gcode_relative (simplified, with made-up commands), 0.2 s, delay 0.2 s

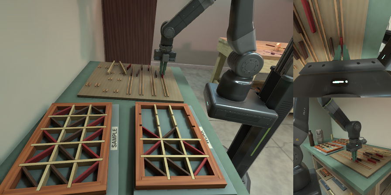R 438 -21 34, 0 0 -100, -97 -23 0, 5. Camera 388 796 368, 13 -84 -53, -98 -20 8

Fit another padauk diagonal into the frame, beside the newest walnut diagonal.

G91 G1 X-7.6 Y25.7 Z16.0 A0.0 B0.1 C-2.8 S0.0
